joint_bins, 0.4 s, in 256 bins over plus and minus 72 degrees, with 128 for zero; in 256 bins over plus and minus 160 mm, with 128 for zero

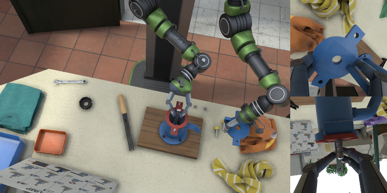R joints -58 18 59 -76 -94 5, 554 119 230, 96 3 -27, -3 100 1, 10, tips 0 -14 145, 12 13 146, -12 13 147. L joints 30 14 79 52 -91 91, 550 364 174, 12 -17 -98, 48 -85 20, 66, tips 0 43 143, 12 -42 145, -12 -38 144. Torso joints 831. Camera 1038 64 1277, -45 -8 -89, -18 98 1

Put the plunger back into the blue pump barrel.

126 126 132 128 126 126 60 128 121 128 128 136 128 128 136 128 119 124 154 128 121 152 103 128 128 128 128 128 128 128 128 128 128
